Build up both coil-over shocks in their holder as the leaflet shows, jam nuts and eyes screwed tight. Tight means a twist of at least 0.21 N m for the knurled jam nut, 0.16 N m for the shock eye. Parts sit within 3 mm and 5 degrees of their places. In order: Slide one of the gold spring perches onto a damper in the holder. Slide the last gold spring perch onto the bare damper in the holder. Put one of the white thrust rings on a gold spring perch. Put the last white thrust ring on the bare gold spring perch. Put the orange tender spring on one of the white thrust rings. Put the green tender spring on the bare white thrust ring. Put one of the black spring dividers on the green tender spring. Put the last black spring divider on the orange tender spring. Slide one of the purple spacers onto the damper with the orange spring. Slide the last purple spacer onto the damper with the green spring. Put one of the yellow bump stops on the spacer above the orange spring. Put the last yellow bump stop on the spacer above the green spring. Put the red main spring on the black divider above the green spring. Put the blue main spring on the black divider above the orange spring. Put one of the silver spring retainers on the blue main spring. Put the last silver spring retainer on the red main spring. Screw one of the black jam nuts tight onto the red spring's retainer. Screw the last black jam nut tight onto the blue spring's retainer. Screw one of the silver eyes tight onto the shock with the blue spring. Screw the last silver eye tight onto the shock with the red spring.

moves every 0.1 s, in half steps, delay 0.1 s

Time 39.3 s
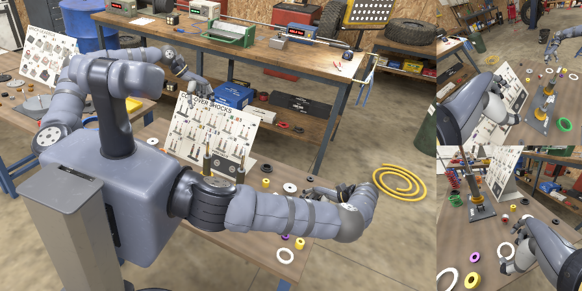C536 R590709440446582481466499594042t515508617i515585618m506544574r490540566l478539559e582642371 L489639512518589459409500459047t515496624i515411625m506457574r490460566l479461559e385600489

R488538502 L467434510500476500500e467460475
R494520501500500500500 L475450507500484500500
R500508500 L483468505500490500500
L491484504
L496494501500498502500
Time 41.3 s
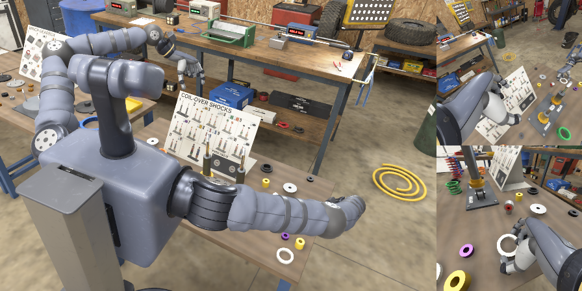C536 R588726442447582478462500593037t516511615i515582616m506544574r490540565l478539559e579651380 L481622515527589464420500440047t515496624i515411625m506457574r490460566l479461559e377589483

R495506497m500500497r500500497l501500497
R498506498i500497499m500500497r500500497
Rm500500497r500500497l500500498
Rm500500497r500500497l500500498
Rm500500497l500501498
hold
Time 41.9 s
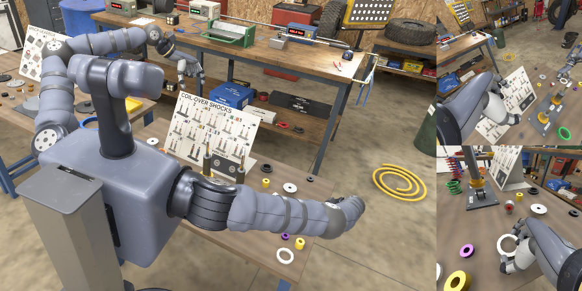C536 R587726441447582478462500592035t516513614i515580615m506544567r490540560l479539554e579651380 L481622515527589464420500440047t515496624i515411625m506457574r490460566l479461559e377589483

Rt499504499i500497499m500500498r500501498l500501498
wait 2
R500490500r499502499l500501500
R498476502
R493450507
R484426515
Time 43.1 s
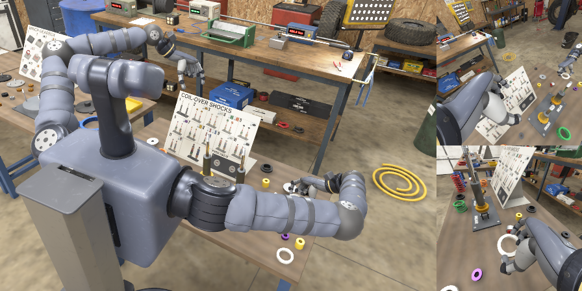C536 R580700448447582478462500592035t515513613i515581614m506544565r490542557l478542552e583639370 L481622515527589464420500440047t515496624i515411625m506457574r490460566l479461559e377589483

R455408530
R450408529
R446410528e503472504
R440414527e501474508
R436418526e502476510
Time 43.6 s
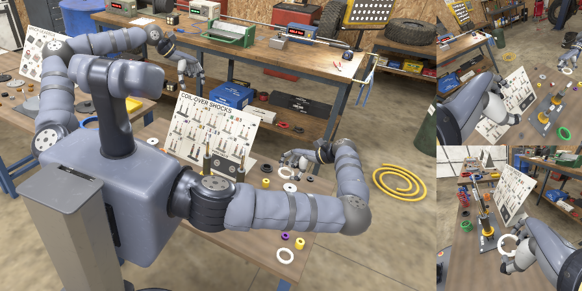C536 R567674456447582478462500592035t515513613i515581614m506544565r490542557l478542552e584632369 L481622515527589464420500440047t515496624i515411625m506457574r490460566l479461559e377589483

R431424524
R427426523
R418434521
R411448514
R412468508
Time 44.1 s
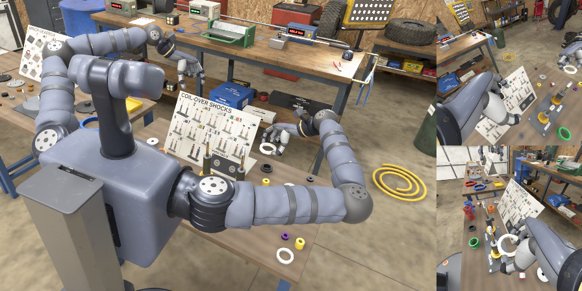C536 R547654462447582478462500592035t515513613i515581614m506544565r490542557l478542552e584626373 L481622515527589464420500440047t515496624i515411625m506457574r490460566l479461559e377590483

R421488502
R445504500e501496504
R471512497e502496502
R489510498
hold
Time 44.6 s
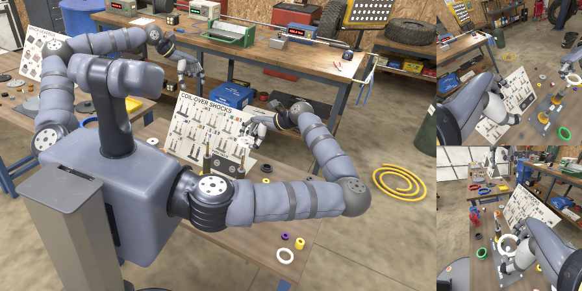C536 R529651463447582478462500592035t515513613i515581614m506544565r490542557l478542552e584625376 L481622515527589464420500440047t515496624i515411625m506457574r490460566l479461559e377589483

hold
hold
Rt501503499
hold
hold
R500510498
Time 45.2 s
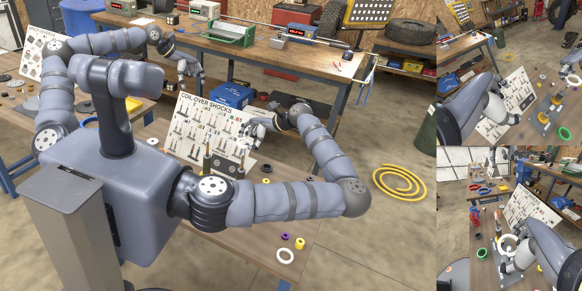C536 R529651463447582478462500592035t515513613i515581614m506544565r490542557l478542552e584625376 L481622515527589464420500440047t515496624i515411625m506457574r490460566l479461559e377589483

R500524498
R500546500
R500564500
R500576498
R500580498
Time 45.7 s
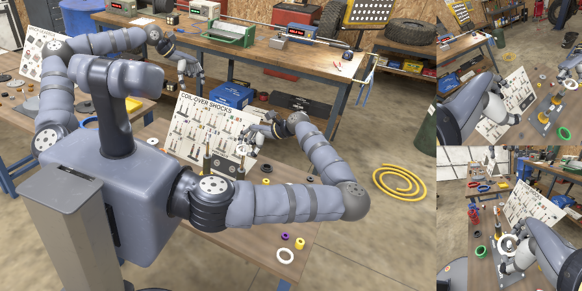C536 R529661463447582478462500592035t516513613i515581614m506544565r490542557l478542552e584628375 L481622515527589464420500440047t515496624i515411625m506457574r490460566l479461559e377589483

R500576500
R500564500e498514502
R500544500
R500528500
R500524500
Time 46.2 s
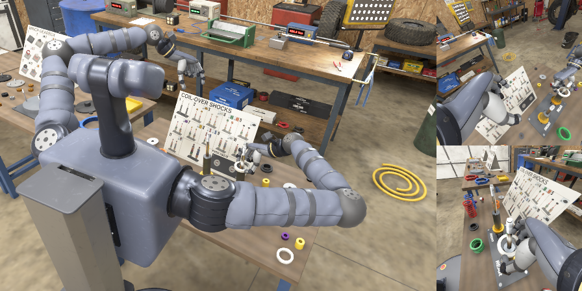C536 R529679463447582478462500592035t516513613i515581614m506544565r490542557l478542552e583634375 L481622515527589464420500440047t515496624i515411625m506457574r490460566l479461559e377589483

R500526500
R500540500
R500556500
R500568498
R500570500
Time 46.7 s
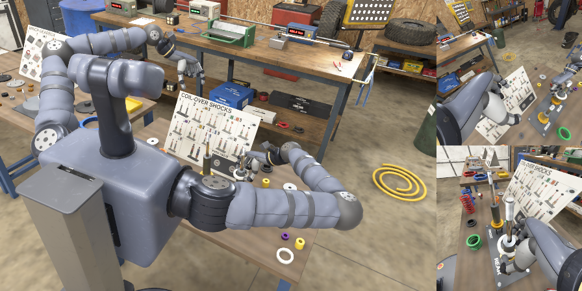C536 R529690463447582478462500592035t516513613i515581614m506544565r490542557l478542552e583638376 L481622515527589464420500440047t515496624i515411625m506457574r490460566l479461559e377589483

R500556500e496516511
R500540500
R500526500
R500520498
R500516500
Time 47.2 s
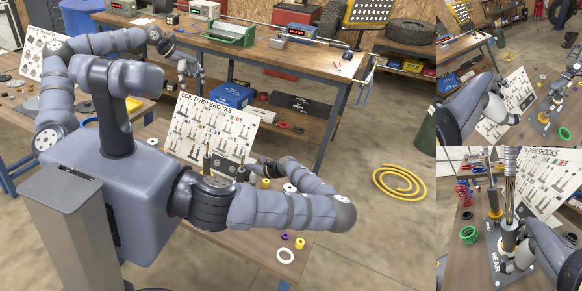C536 R529704463447582478462500592035t516513613i515581614m506544565r490542557l478542552e581642378 L481622515527589464420500440047t515496624i515411625m506457574r490460566l479461559e377589483

R498514500
R498508500
hold
hold
hold
hold
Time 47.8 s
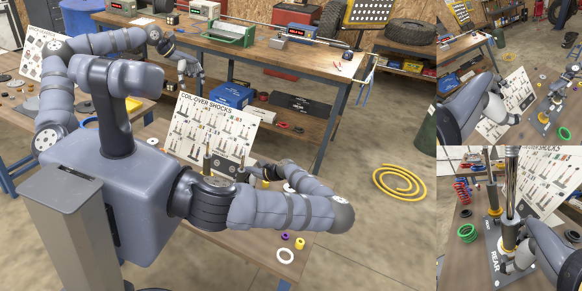C536 R529706463447582478462500592035t516513613i515581614m506544565r490542557l478542552e581644378 L481622515527589464420500440047t515496624i515411625m506457574r490460566l479461559e377589483

Rt500502500i500498500
Rt499500500i500499500
Rt500498503i500502503
Rt500498504i500503505
Rt500497507i500504507
Rt500497507i500504506m500500503r500500502l500500502
Rt500497504i500503503m500499506r500500503l500500503
Ri500502501m500500506r500500504l501498504
R500500500t500498500m500500506r500498506l500499502
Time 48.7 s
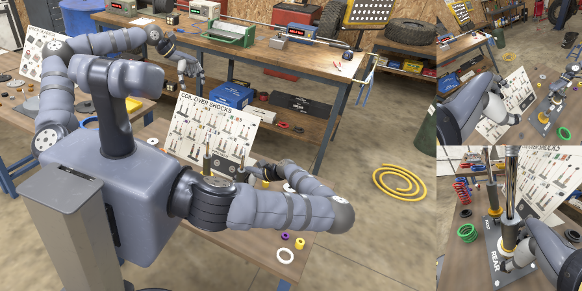C536 R529707463447582478462500593043t515507622i515587623m506543569r490542560l478541555e581644378 L481622515527589464420500440047t515496624i515411625m506457574r490460566l479461559e377589483

Rt500497500m500500504r500498504l500500502
Rm500500504r500499503l500500502
Rm500500504r500500502
hold
R502498500m499501503
R511492502l501499501
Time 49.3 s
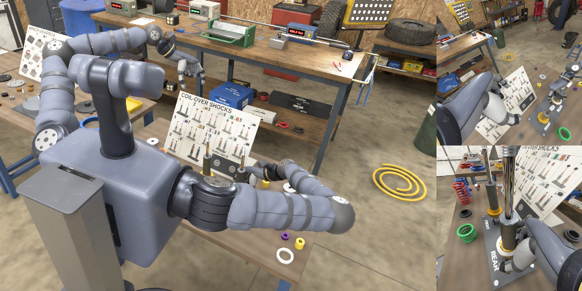C536 R530706463447582478462500593046t515505622i515588623m506543574r490540566l478540558e581644378 L481622515527589464420500440047t515496624i515411625m506457574r490460566l479461559e377589483

R529482503
R549472499m500500499
R557470490500496500500t500503496i500497495m501500498
R555474476500492500500t500504500i500497500m501500497
R549482457500482500500t500507500i500494499m500500497r500500497l500500498
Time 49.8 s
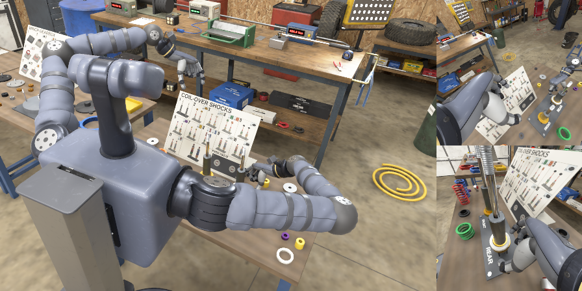C536 R539701463447582477461500592045t515506621i515587622m506544575r490540566l479539559e582642376 L481622515527589464420500440047t515496624i515411625m506457574r490460566l479461559e377589483

R550488436500470500500t500501497i500500498m500499500r501500500l500500501
R549494422500462500500t500503498i500498499m500499500r500500499l501500500e504484479
R545502413500454500500t500504499i501497500m500500497r500500497l501500498
R540512407500448500500t500498499i500502499m500500501r500500501l500500501
R536520406498444500500t500500499i500500499m500500501r500500501l500500501
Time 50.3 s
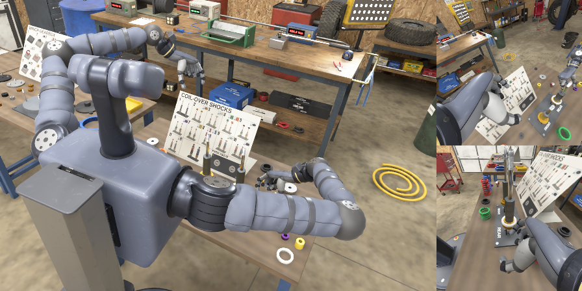C536 R553699444456582464436500577036t515512619i515582621m506543573r490540564l479539558e583639370 L481622515527589464420500440047t515496624i515411625m506457574r490460566l479461559e377589483

R534526407498444500500t500502499i500498499m500500498r500501499l500500499
R532532407498444500500t500498499i500502499m500500501r500500501l500500501
R528538408498448498500t499496499l500500501
R527542412500454498500t500496499i500503499
R525544422500462500500
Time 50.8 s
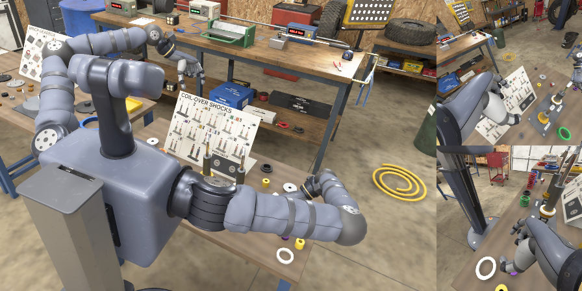C536 R563706418479582447407500536039t515510618i515584619m506543574r490540566l479539559e583640366 L481622515527589464420500440047t515496624i515411625m506457574r490460566l479461559e377589483

R519544438498470500500
R513540457498482500500
R506532477500492500500
R502520489
hold
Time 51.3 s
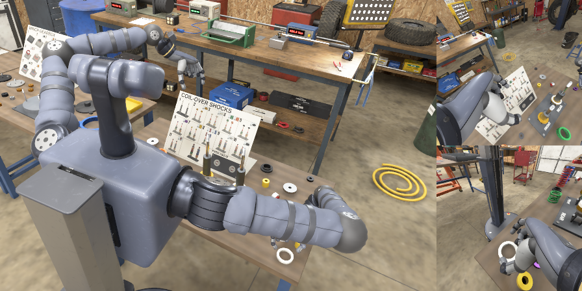C536 R568717402492582444401500513041t515508617i515585618m506543575r490540566l478539559e582642363 L481622515527589464420500440047t515496624i515411625m506457574r490460566l479461559e377589483

hold
R500500500
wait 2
R500508502
R501516504
R501522504498500500500e499506518
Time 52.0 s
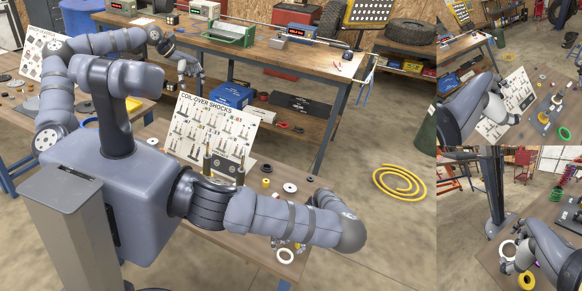C536 R568719402492582444401500513041t515508617i515585618m506543575r490540566l478539559e582643364 L481622515527589464420500440047t515496624i515411625m506457574r490460566l479461559e377589483

R501526504
R499524504500500498500
R500520502t500501499i500500499
R500512502t500504500i500496500m500500499r500500499l500500499
R500506500t500502497i500498496r499500500l501500500
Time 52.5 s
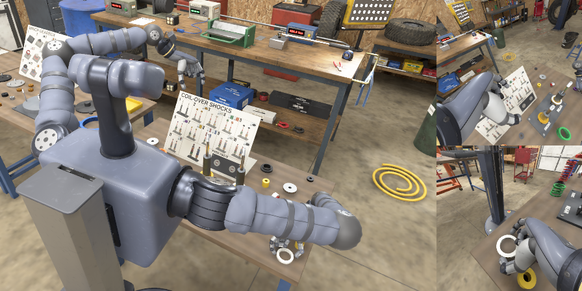C536 R568725403493582443401501513041t515509617i515585618m506543575r490540566l478539559e582645368 L481622515527589464420500440047t515496624i515411625m506457574r490460566l479461559e377589483

R500504498t500501500i500498500
R499504496t500503500i500497500m500500498r500500498l500500498
R499504496t500505499i500496499m500500497r500500497l500500497
R501506494i500496499m500500497
Rm500500497r500500497l501501498
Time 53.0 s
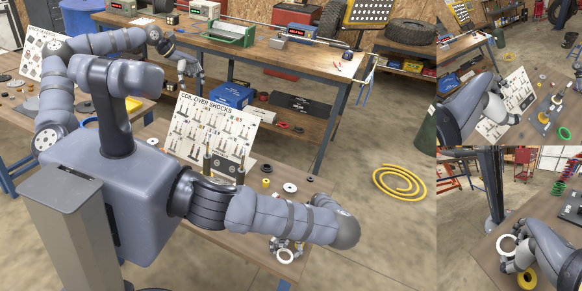C536 R568726403493582443401500513036t516512615i516581616m506543572r490540564l478539557e581645368 L481622515527589464420500440047t515496624i515411625m506457574r490460566l479461559e377589483

Rm500500497r500500497l501501498
Ri500496500m500500497l501501498
Rm500500497r500501497l500500498
hold
Ri500496499m500501498l500501498
hold
Rm500501498r500501499
hold
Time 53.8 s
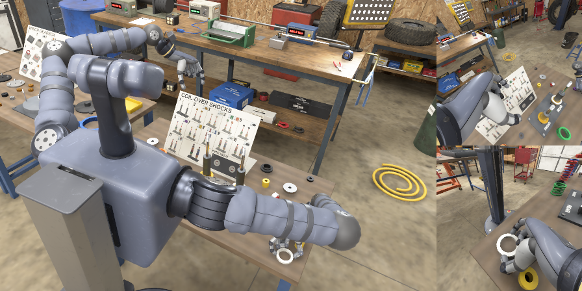C536 R568726403493582443401500513035t516513614i515581615m506544565r490541558l478541552e581646368 L481622515527589464420500440047t515496624i515411625m506457574r490460566l479461559e377589483

R502502498
R500492498
R498478500
R493454507
R486436515500502500500
R480422522500512500500
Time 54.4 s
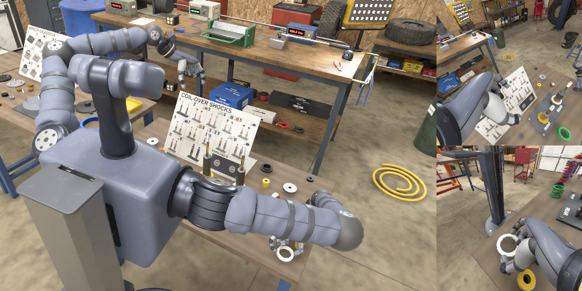C536 R568721403493582443401501513036t515512614i515581615m506545564r490542558l478541552e582643366 L481622515527589464420500440047t515496624i515411625m506457574r490460566l479461559e377589483

R474414527500522500500
R471412532498528500500
R468412536498534502500
R465412541500538502500
R463414541500542500500
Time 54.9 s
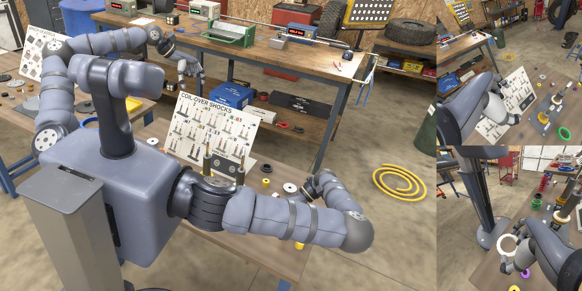C536 R560698412481582446406501534036t515512614i515581615m506545564r490542558l478541552e583636359 L481622515527589464420500440047t515496624i515411625m506457574r490460566l479461559e377589483

R459416544500544500500
R459418544500546502500
R457420546500548502500
R454424549500550500500
R452426551500552500500
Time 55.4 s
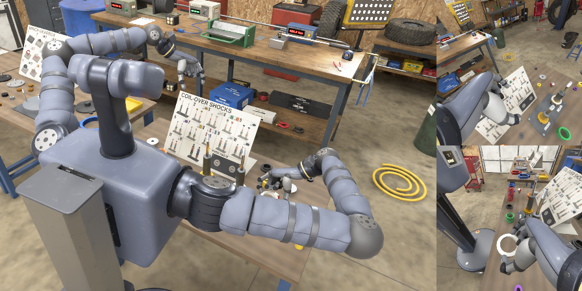C536 R548675424460582458428501569036t515512614i515581615m506545564r490542558l478541552e582630352 L481622515527589464420500440047t515496624i515411625m506457574r490460566l479461559e377589483

R451428554500554502500
R447434556500554502500
R445438557500552500500
R442442561500552500500e503486518 Le500500500
R438448564500550502500
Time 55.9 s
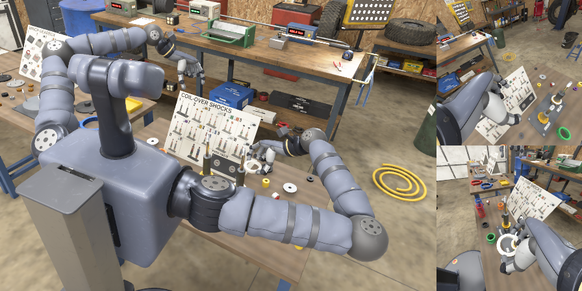C536 R532654442445582485475501597036t515512614i515581615m506545564r490542558l478541552e582626350 L481622515527589464420500440047t515496624i515411625m506457574r490460566l479461559e377589483

R437458566500548500500
R435466570500548500500
R432476573502546500500
R430488575502542500500
R430502575500538502500
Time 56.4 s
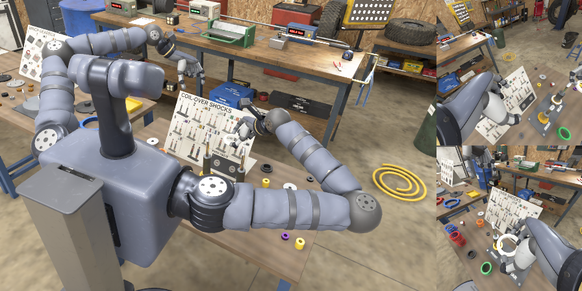C536 R516644460443582508515501599036t515512614i515581615m506545564r490542558l478541552e584623367 L481622515527589464420500440047t515496624i515411625m506457574r490460566l479461559e377589483

R434516573500534502500e477488622
R445528565500528500500
R456532550500520500500
R471530534500512500500
R485522519
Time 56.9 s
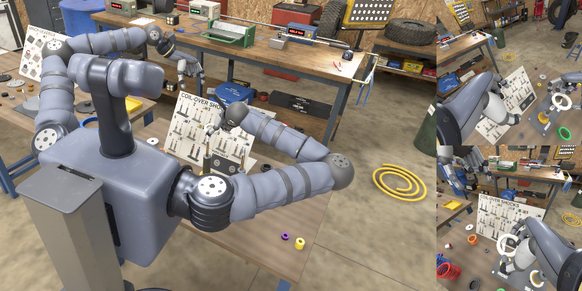C536 R499649479447582523541501591036t515512614i515581615m506545564r490542558l478541552e579622397 L481622515527589464420500440047t515496624i515411625m506457574r490460566l479461559e377589483

R494510509
R498504502
hold
hold
hold
R500510498
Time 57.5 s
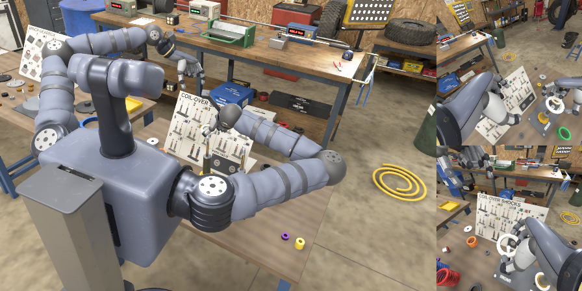C536 R497651482448582524543501590036t515512614i515581615m506545564r490542558l478541552e577624401 L481622515527589464420500440047t515496624i515411625m506457574r490460566l479461559e377589483

R500524498
R500546498
R500564498
R500576498e501538494
R500580500e501536494
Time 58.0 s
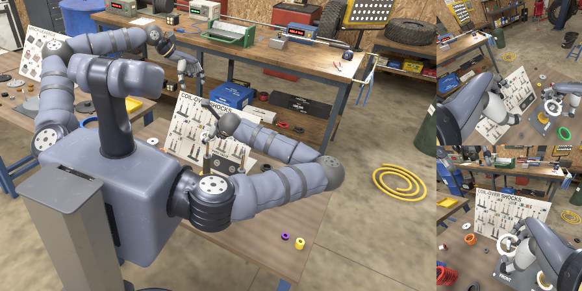C536 R497661482448582524543501590036t515512614i515581615m506545564r490542558l478541552e577629400 L481622515527589464420500440047t515496624i515411625m506457574r490460566l479461559e377589483

R500574500
R500564498
R500546498
R500530500
R500522500
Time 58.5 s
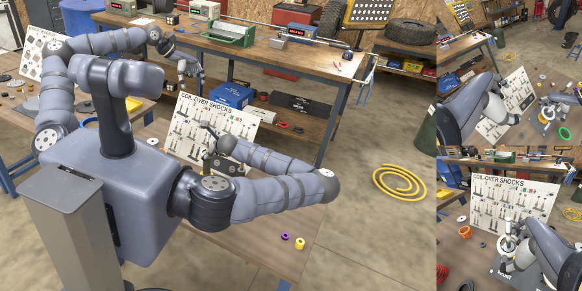C536 R497680481447582524543501590036t515512614i515581615m506545564r490542558l478541552e577639399 L481622515527589464420500440047t515496624i515411625m506457574r490460566l479461559e377589483

R500524500
R500540500
R500556500e495526497
R500568500t500504499r500501499e493530497
R500570500
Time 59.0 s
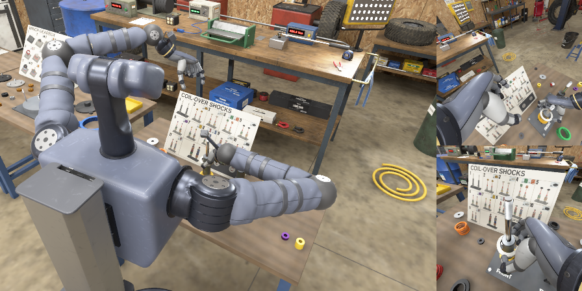C536 R497690481448582524543501590036t515512614i515581615m506545564r490542558l478541552e576644398 L481622515527589464420500440047t515496624i515411625m506457574r490460566l479461559e377589483

R500558498
R502540498
R500526500
R500520500
R500516500
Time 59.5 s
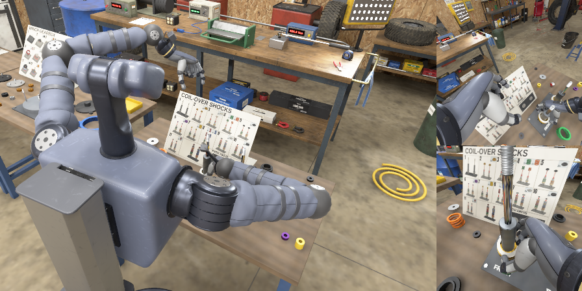C536 R497704481447582524543501590035t515513614i515581615m506545564r490543557l478541552e573653397 L481622515527589464420500440047t515496624i515411625m506457574r490460566l479461559e377589483

R500514502
hold
R500502500
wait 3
Rt500503500i500497501
Rt501498505i500504506m500500502r500500501
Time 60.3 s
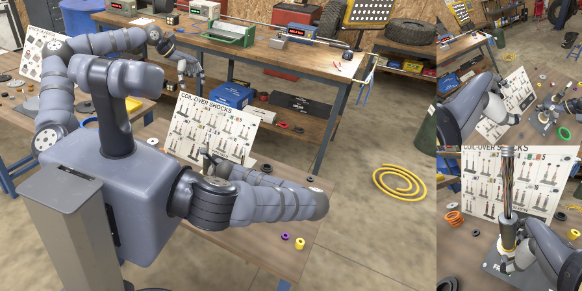C536 R497707482448582524543501590035t515513614i515581615m506545564r490543557l478541552e573654397 L481622515527589464420500440047t515496624i515411625m506457574r490460566l479461559e377589483

Rt500489510i499515510m500499505r500499502l501499501
Rt495481509i499523507m500500506r500497504l501498503
Rt498480504i501517502m500500506r500498506l501498503
Rt501488500m500500506r500499504l500499505
Rr500499503
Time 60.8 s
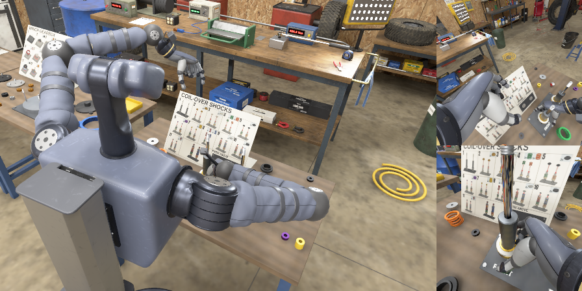C536 R497707482448582524543501590066t513494624i514605624m506544570r490540561l479539555e573654397 L481622515527589464420500440047t515496624i515411625m506457574r490460566l479461559e377589483

Rt501497499r500500502l500500503
Rr500500502
R500494500t500508501i500492501r500501502l500500501 L494500503
R504482497t500510501i500489501 L483498507
R509462494500500498500e512470498 L468496512
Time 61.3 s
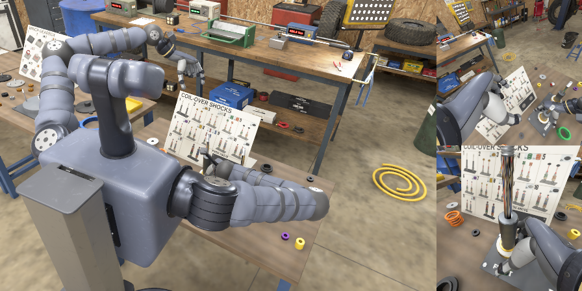C536 R497706482448582524543501590068t515490623i515602625m506544575r490540566l479539559e573654397 L481622515527589464420500440047t515496624i515411625m506457574r490460566l479461559e377590483

R513438492t500506500i500495500e517456495 L451496519
R513416492500500498500t500506500i500495500e517448495 L436500526500496500500
R511402492500500498500t500506501i500493501m500500499r500500499e516440497 L420502532500490500500
R507396493497500496500t500503500i500498500m500499500r499500500 L409502537500486500500
R503394493 L403500538500484500500e441514476
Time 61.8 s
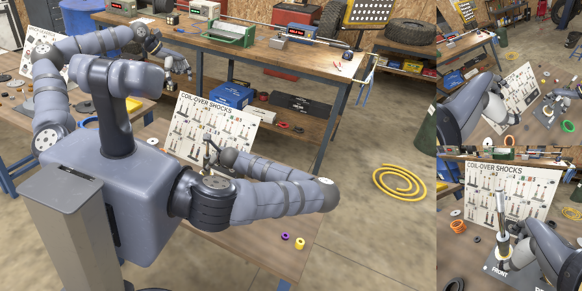C536 R500688480449582525543500590049t515503624i516590625m506544574r490540566l479539559e577642395 L466622521528589465423500437047t515496624i515411625m506457574r490460566l479461559e366593481

R497392496497500496500 L403500540500482500500e444512473
R493392497 L403500540500480500500e448516473
R486394500497498496500m500501500 L403500540500478500500e450518472
R480394504 L403498540500476500500e455518474
R475396507499500496500 L403496540500478500500e461516474
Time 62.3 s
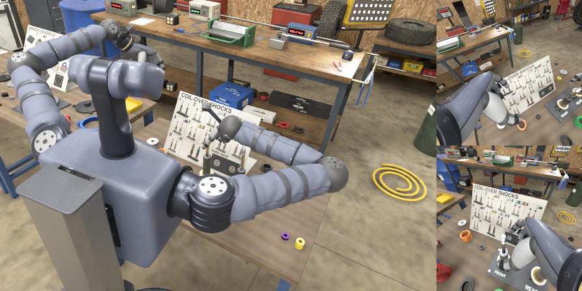C536 R499658479452584523543500590048t515504624i516590625m506543574r490540566l479539560e578625398 L439622533535589471436501424047t515496624i515411625m506457574r490460566l479461559e351598473

R471398509499500494500 L403498538500478502500e468514477
R462400517497500496500 L403496538500478502500e473514483
R453406523497500496500 L403496540500480500500e477512484
R442422531499500496500 L405496539500484500500
R432442541499500496500 L409498537500486500500
